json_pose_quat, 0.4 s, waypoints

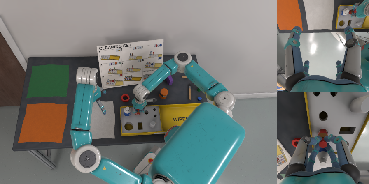R 401 -71 893, 0 0 -100, -3 100 0, 13, tips 0 -13 122, 13 0 121, 0 14 121, -13 0 121. L 490 174 1222, 0 0 -100, 0 -100 0, 126, tips 0 73 123, 73 0 123, 0 -73 123, -73 0 123. Base. Camera 87 436 2167, 27 -41 -87, -75 -66 8
{"right": {"position": [0.401, -0.071, 0.893], "rotation": [0.000, 0.013, -1.000, 0.000], "gripper": 0.013, "thumb": [0.000, -0.013, 0.122], "index": [0.013, 0.000, 0.121], "middle": [0.000, 0.014, 0.121], "ring": [-0.013, 0.000, 0.121]}, "left": {"position": [0.490, 0.174, 1.222], "rotation": [0.000, 1.000, 0.000, 0.000], "gripper": 0.126, "thumb": [0.000, 0.073, 0.123], "index": [0.073, 0.000, 0.123], "middle": [0.000, -0.073, 0.123], "ring": [-0.073, 0.000, 0.123]}, "base": [0.000, 0.000, 0.000]}

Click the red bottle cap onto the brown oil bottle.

{"right": {"position": [0.400, -0.071, 0.881], "rotation": [0.002, 0.013, -1.000, 0.004], "gripper": 0.000, "thumb": [0.000, 0.018, 0.097], "index": [-0.027, 0.000, 0.083], "middle": [0.000, -0.026, 0.083], "ring": [0.025, 0.001, 0.083]}, "left": {"position": [0.492, 0.174, 1.222]}, "base": [0.000, 0.000, -0.001]}
